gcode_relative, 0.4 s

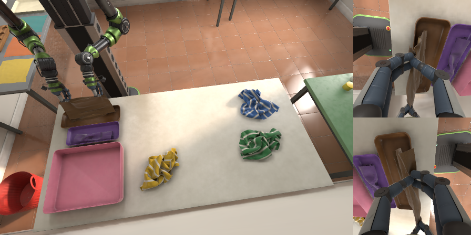R 363 -98 152, 11 0 -99, -99 0 -11, 0, tips 0 -5 142, 12 6 144, -12 6 144. L 353 105 152, 11 0 -99, 99 0 11, 0, tips 0 5 142, 12 -5 145, -12 -6 145. Base. Camera 1034 533 1057, -44 5 -90, 14 99 -1

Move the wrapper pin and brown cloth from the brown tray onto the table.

T1 G91 G1 X-25.0 Y-0.3 Z-19.8 A0.0 B-2.8 C0.0 S0.0
T2 G91 G1 X-23.7 Y-0.1 Z-19.8 A0.0 B-2.8 C0.0 S0.0
